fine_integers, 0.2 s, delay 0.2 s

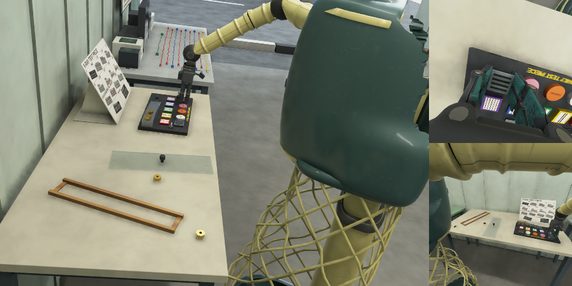R 812 -470 44, 3 8 -100, -43 90 6, 43. Base. Camera -65 1193 835, 33 -81 -48, -89 -44 13
81183,-46953,4414,-6821,30225,1051,4347,0,0,0

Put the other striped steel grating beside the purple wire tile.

81173,-47054,4056,-6857,30381,496,3164,-5,0,-1
